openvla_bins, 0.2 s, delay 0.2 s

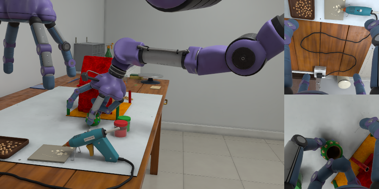R -177 85 1037, -46 85 24, 14 -20 97, 50, tips 0 -34 179, 98 0 179, 0 36 181, 26 0 113. L -254 -46 619, -5 98 21, 73 -11 68, 195, tips 0 110 179, 110 0 179, 0 -110 179, -110 0 179. Camera 344, 5 -98 -21

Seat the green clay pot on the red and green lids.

129 112 124 128 128 128 40 128 128 128 128 128 128 128 128 128 128 128 128 128 128 128 128 128 128 255 128 128 128 128 128 128 128 128 128 128 128 128
